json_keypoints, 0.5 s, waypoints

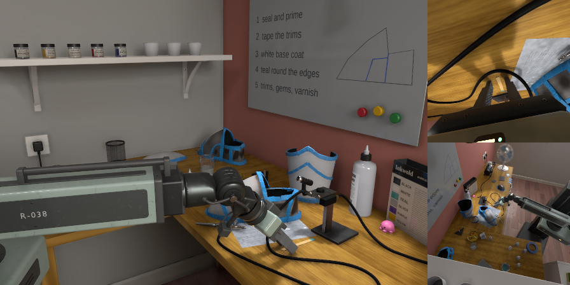R 168 -697 17, 25 -62 -75, 93 37 0, 32. Camera -580 -437 496, 96 -10 -26, -11 -99 -1
{"arm": {"points": [138.7, -623.0, 106.4, 144.0, -707.0, 16.9, 192.8, -687.5, 16.9]}}

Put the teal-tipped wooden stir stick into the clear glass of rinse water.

{"arm": {"points": [138.9, -623.7, 105.3, 158.7, -701.1, 15.1, 178.3, -693.2, 15.1]}}
